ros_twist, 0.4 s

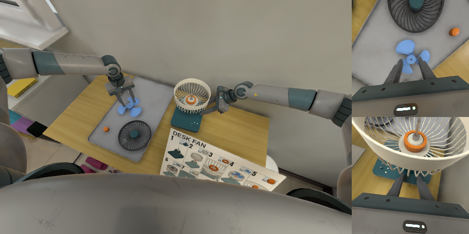R 573 -105 825, 6 59 -81, 100 -10 0, 46. L 563 332 850, -1 0 -100, -57 82 0, 53. Base. Head 6 60. Camera 118 7 1510, 49 5 -87, 10 -99 0

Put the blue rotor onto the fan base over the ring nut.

right_twist: {linear: {x: 0.000, y: 0.000, z: 0.000}, angular: {x: 0.00, y: 0.00, z: 0.00}}
right_gripper: {position: 0.046}
left_twist: {linear: {x: 0.002, y: 0.004, z: -0.013}, angular: {x: -0.01, y: -0.01, z: 0.04}}
left_gripper: {position: 0.053}
cmd_vel: {linear: {x: 0.000, y: 0.000}, angular: {z: 0.000}}
head: {pan: 0.00, tilt: 0.00}
